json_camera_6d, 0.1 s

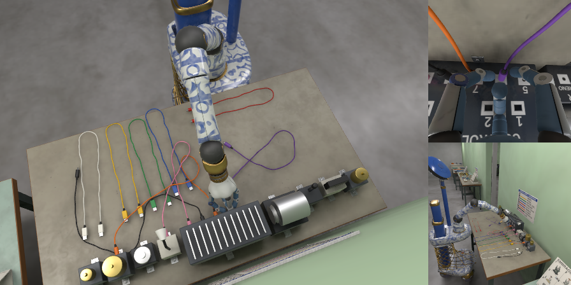R 50 231 1034, 22 82 53, 96 -10 -26, 29, tips 0 -18 141, 25 15 146, 17 -10 96. Base. Camera 1086, 2 -40 -92
{"arm": {"position": [0.050, 0.231, 1.034], "rotation": [0.160, -0.564, 0.810, 0.961, -0.097, -0.258], "gripper": 0.029, "thumb": [0.000, -0.018, 0.141], "index": [0.025, 0.015, 0.146], "middle": [0.017, -0.010, 0.096]}, "base": [0.000, 0.000, 0.000]}

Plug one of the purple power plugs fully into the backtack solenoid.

{"arm": {"position": [0.049, 0.229, 1.035], "rotation": [0.166, -0.570, 0.805, 0.962, -0.086, -0.259], "gripper": 0.029, "thumb": [0.000, -0.018, 0.141], "index": [0.025, 0.014, 0.146], "middle": [0.018, -0.010, 0.095]}, "base": [0.000, 0.000, 0.000]}
